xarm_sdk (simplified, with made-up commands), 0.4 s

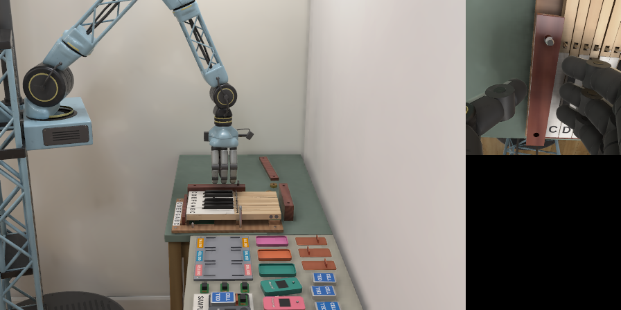R 594 -173 103, -2 -5 -100, -24 -97 6, 34, tips 0 -30 176, 30 27 178, 0 28 178, -30 27 178. Camera 5 -2009 833, 30 90 -32, 95 -32 0
arm.set_servo_cartesian([594.3, -173.4, 103.4, 176.7, 0.2, -13.9])
arm.set_gripper_position(192)
arm.move_thumb(0.0, -29.9, 175.6)
arm.move_index(30.3, 27.3, 178.1)
arm.move_middle(0.0, 27.9, 178.2)
arm.move_ring(-30.3, 27.2, 178.2)

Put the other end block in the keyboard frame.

arm.set_servo_cartesian([650.5, -191.1, 115.8, 176.7, 0.2, 10.5])
arm.move_thumb(0.0, -30.2, 175.5)
arm.move_index(30.3, 27.5, 178.0)
arm.move_middle(0.0, 28.1, 178.1)
arm.move_ring(-30.3, 27.4, 178.1)
